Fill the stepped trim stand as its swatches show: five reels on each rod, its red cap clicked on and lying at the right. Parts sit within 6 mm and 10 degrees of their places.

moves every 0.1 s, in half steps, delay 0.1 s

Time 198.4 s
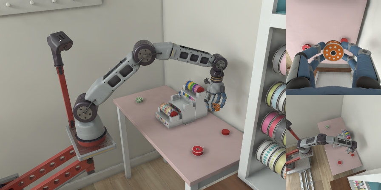C526 R592666550499600500586501551038t519473646i518526646m482529646r482472646e500582542

R465462602
R468466604500502500500
R465466602502502500500
R465468602502502500500
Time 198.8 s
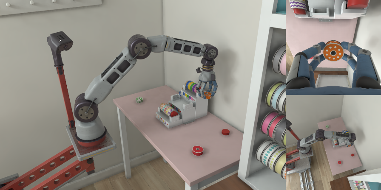C526 R584657574499600499587501549038t519473646i518526646m482529646r482472646e493576554

R466468604500502500500
R464472606500502500500
R466476604
R466478604500502500500
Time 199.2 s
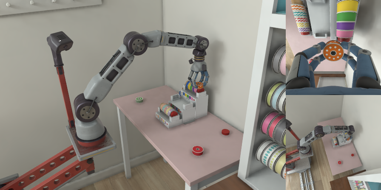C526 R576651596499600499588501548038t519473646i518526646m482529646r482472646e489575563

R466482608
R466486608502502500500
R466494606
R469506600500502502500
